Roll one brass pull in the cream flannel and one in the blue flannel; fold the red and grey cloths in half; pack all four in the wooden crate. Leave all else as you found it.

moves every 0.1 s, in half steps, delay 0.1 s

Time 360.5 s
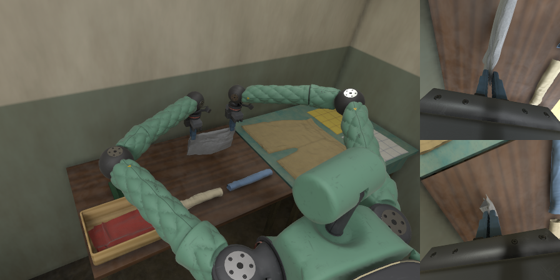C538 R543731563499600500540501408003e655647508 L492732541499600500540500408010e431677429

R442496450500498500500 L443494446498498500500e465504459
R438494449500496500500 L441494444500498500500e461504450
R436494448 L439494443500498500500e463504449
R433496444500498500500e432508500 L436496440500496500500
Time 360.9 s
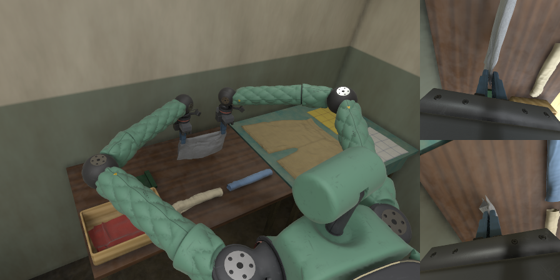C538 R530730553500600501542501409003e647646508 L480731530500600500541500409010e421677417

R430496443500498500500e426504500 L433494438
R430494443500498500500e425504498 L431494439
R430498441500498500500 L431498439498498500500
R427498440500498500500 L429496437
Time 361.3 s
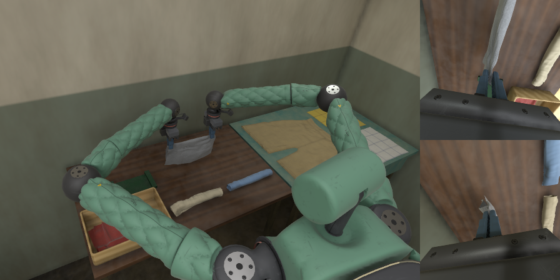C538 R515730542500600501543501410003e635644508 L466730517500600500543500410010e412677403

R426496440 L428494435500498500500
R428496442500498502500 L429496437500498500500
R429496439500496502500e421510489 L431496437e473506439
R432496442 L434494440498498500500e479500441
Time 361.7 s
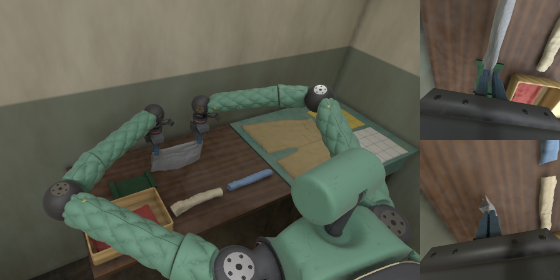C538 R500730530500600501544501410003e622644506 L450730505500600500544500410010e404679387

R432496442500498500500 L436494440500496502500
R435498444500498500500e421520487 L436496442
R437494445e422512486 L437494443500498500500
R442496446500498502500e426512483 L441496444498498500500
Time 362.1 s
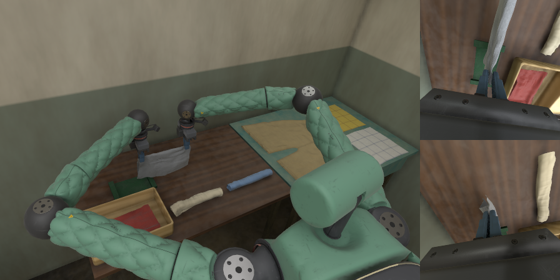C538 R483730517500600501546500411003e605643502 L435730491499600500546500411010e398677368

R444500448 L445498445
R447496451500498500500 L449494451
R452496454 L451494452500498500500
R454498456 L456496453
